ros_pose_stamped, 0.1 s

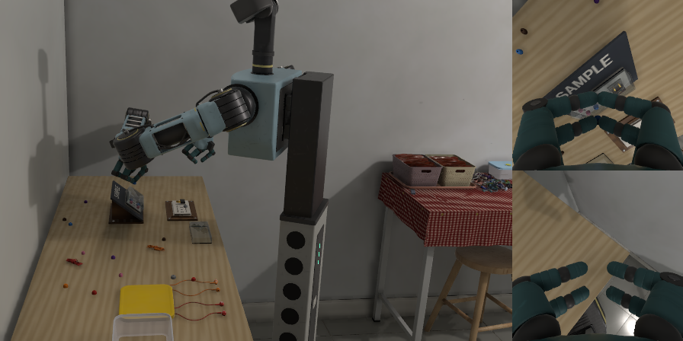R 412 -391 84, 39 -17 -91, -42 -91 0, 21, tips 19 -19 109, 19 18 109, -19 18 109, -19 -18 109. L 477 25 108, 15 -3 -99, -20 -98 0, 0, tips 19 7 108, 19 -7 108, -19 -8 109, -19 9 109. Base. Camera -456 1812 765, 26 -92 -29, -96 -29 6
right_pose: {position: {x: 0.4117, y: -0.3914, z: 0.0836}, orientation: {x: 0.953, y: -0.210, z: 0.213, w: 0.045}}
right_gripper: {position: 0.0210}
right_thumb: {thumb_x: 0.0186, thumb_y: -0.0187, thumb_z: 0.1093}
right_index: {index_x: 0.0186, index_y: 0.0185, index_z: 0.1092}
right_middle: {middle_x: -0.0186, middle_y: 0.0185, middle_z: 0.1090}
right_ring: {ring_x: -0.0186, ring_y: -0.0185, ring_z: 0.1092}
left_pose: {position: {x: 0.4766, y: 0.0252, z: 0.1083}, orientation: {x: 0.992, y: -0.102, z: 0.076, w: 0.007}}
left_gripper: {position: 0.0000}
left_thumb: {thumb_x: 0.0186, thumb_y: 0.0068, thumb_z: 0.1079}
left_index: {index_x: 0.0186, index_y: -0.0071, index_z: 0.1079}
left_middle: {middle_x: -0.0186, middle_y: -0.0083, middle_z: 0.1089}
left_ring: {ring_x: -0.0186, ring_y: 0.0090, ring_z: 0.1090}
base: {forward: 0.0000, left: 0.0000, turn_left: 0.000}

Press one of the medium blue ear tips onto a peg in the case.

right_pose: {position: {x: 0.4118, y: -0.3912, z: 0.0837}, orientation: {x: 0.953, y: -0.210, z: 0.213, w: 0.045}}
right_thumb: {thumb_x: 0.0186, thumb_y: -0.0188, thumb_z: 0.1092}
right_index: {index_x: 0.0186, index_y: 0.0185, index_z: 0.1091}
right_middle: {middle_x: -0.0186, middle_y: 0.0181, middle_z: 0.1087}
right_ring: {ring_x: -0.0186, ring_y: -0.0190, ring_z: 0.1092}
left_pose: {position: {x: 0.4549, y: 0.0115, z: 0.1008}, orientation: {x: 0.989, y: -0.119, z: 0.084, w: 0.012}}
left_thumb: {thumb_x: 0.0186, thumb_y: 0.0068, thumb_z: 0.1070}
left_index: {index_x: 0.0186, index_y: -0.0064, index_z: 0.1069}
left_middle: {middle_x: -0.0186, middle_y: -0.0062, middle_z: 0.1080}
left_ring: {ring_x: -0.0186, ring_y: 0.0069, ring_z: 0.1080}
